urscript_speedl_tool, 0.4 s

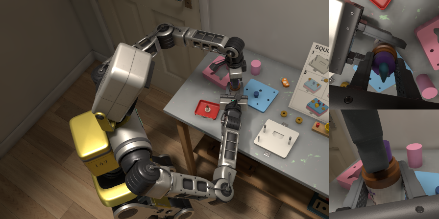R 104 1303 965, 17 10 98, 99 -1 -17, 43. L 99 1256 949, 0 100 0, -2 0 100, 32. Base. Camera 1409, -13 82 55, 99 15 0

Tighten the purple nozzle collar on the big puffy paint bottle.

speedl(in_tool([0.000, 0.000, 0.000, 0.00, 0.00, 0.00]), a=5) # right
rq_move(181) # right
speedl(in_tool([0.000, 0.000, 0.000, 0.00, 0.00, 0.01]), a=5) # left
rq_move(134) # left
set_base([0.000, 0.000, 0.000])
